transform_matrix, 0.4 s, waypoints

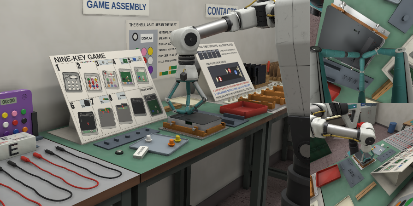R 491 -124 805, -3 0 -100, 100 -1 -3, 7, tips 0 -11 167, 7 6 166, -6 6 166. Camera -253 887 1151, 65 -73 -22, -75 -67 1
matrix: 0.010 1.000 -0.029 0.491 1.000 -0.010 -0.001 -0.124 -0.001 -0.029 -1.000 0.805; gripper: 0.007; thumb: 0.000 -0.011 0.167; index: 0.007 0.006 0.166; middle: -0.006 0.006 0.166

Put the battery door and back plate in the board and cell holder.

matrix: 0.010 1.000 -0.029 0.492 1.000 -0.010 -0.001 -0.123 -0.002 -0.029 -1.000 0.813; gripper: 0.000; thumb: 0.000 -0.001 0.161; index: 0.002 -0.001 0.162; middle: 0.000 -0.003 0.161
